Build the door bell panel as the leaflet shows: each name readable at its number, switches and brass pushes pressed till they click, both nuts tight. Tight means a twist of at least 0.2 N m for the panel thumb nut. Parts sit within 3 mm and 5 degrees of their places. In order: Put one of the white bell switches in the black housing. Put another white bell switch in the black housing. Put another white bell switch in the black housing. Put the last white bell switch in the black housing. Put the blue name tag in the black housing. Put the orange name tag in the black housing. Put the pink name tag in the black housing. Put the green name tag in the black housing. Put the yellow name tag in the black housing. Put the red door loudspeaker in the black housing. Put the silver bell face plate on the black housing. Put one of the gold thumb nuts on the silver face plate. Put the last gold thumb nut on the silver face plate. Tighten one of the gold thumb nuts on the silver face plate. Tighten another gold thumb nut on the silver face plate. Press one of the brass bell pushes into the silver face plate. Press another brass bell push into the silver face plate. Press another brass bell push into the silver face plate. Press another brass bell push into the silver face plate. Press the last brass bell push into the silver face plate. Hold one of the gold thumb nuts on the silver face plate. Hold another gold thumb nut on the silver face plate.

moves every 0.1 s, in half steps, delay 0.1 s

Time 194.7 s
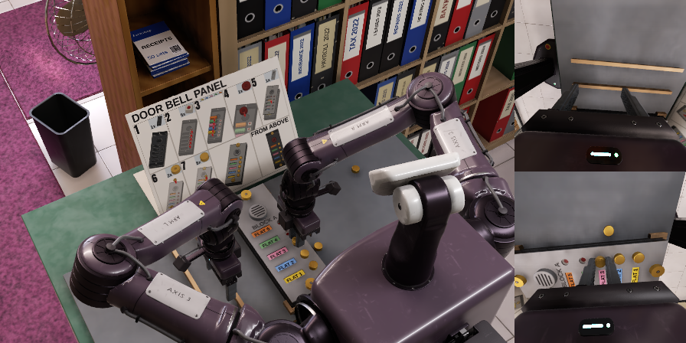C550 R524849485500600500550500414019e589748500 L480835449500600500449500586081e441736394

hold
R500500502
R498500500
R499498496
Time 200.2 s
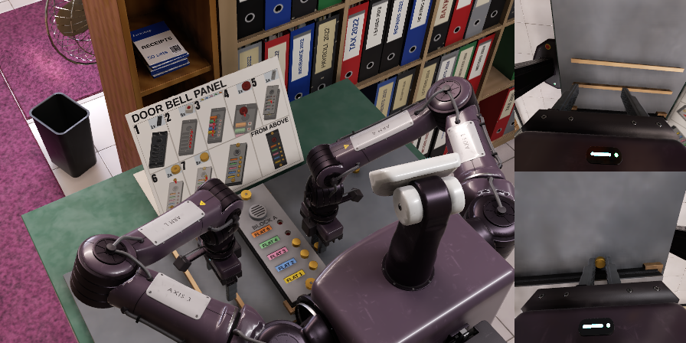C550 R538857487500600500550500414018e600752502 L481835449500600500449500586081e441736394

hold
R501480498
R500460498e500476498
R488450503
R469450508
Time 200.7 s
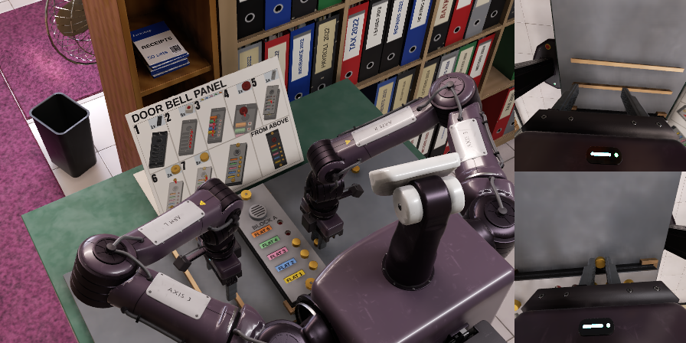C550 R536850488500600500550500414018e601748501 L481835449500600500449500586081e441736394

R438462518
R418478525
R429494520
R458502513502500501500
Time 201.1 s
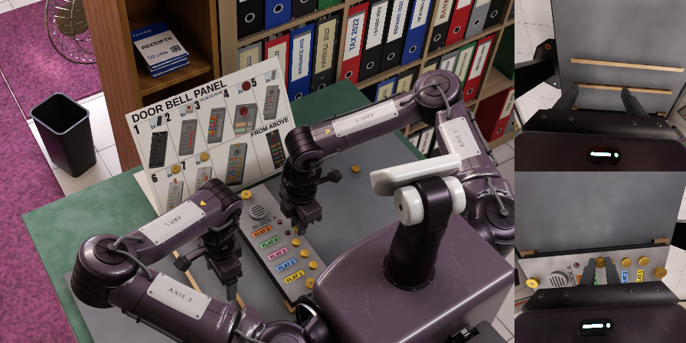C550 R521845492501600500550499414018e588746500 L480835449500600500449500586081e441736394

R484500504
R500498500
R504498499
hold
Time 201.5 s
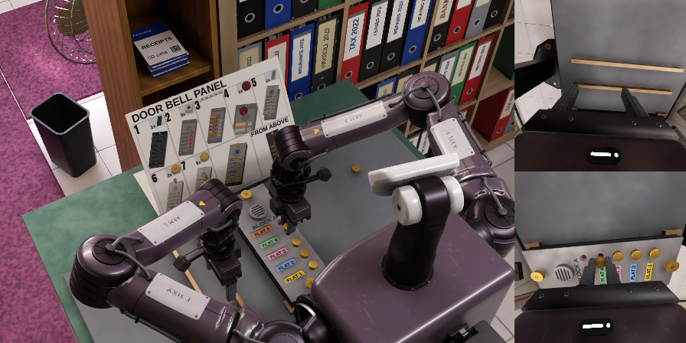C550 R519845493500600501550501414018e587747499 L481835449500600500449500586081e441736394

hold
hold
hold
hold
hold
